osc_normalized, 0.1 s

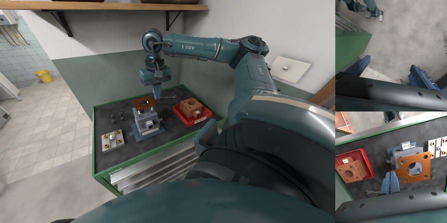R 408 -324 185, 1 0 -100, 34 94 0, 1. L 351 416 275, 0 0 -100, 0 100 0, 110. Base. Head -46 42. Camera 88 -60 462, 52 -53 -67, -72 -70 0

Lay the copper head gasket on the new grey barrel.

[0.001, 0.004, -0.017, -0.001, 0.010, 0.000, 1.00, 0.000, 0.000, 0.000, 0.000, 0.000, 0.000, -1.00, 0.000, 0.000, 0.000, 0.000, 0.000]
